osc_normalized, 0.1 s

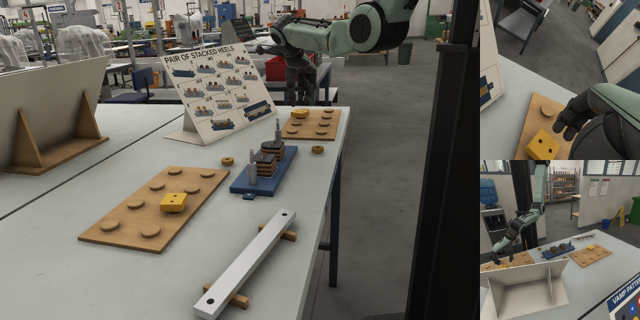R -72 -590 83, 1 0 -100, -93 -37 -1, 52, tips 20 21 148, 31 92 150, 8 92 150, -13 48 80. Base. Camera 748 337 368, -48 -79 -38, -84 54 -7

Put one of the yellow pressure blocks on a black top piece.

[-0.023, -0.015, -0.030, 0.004, 0.000, -0.068, 0.09, 0.000, 0.000, 0.000, 0.000, 0.000, 0.000, 0.000, 0.000, 0.000, 0.000, 0.000, 0.000, 0.000, 0.000, 0.000]
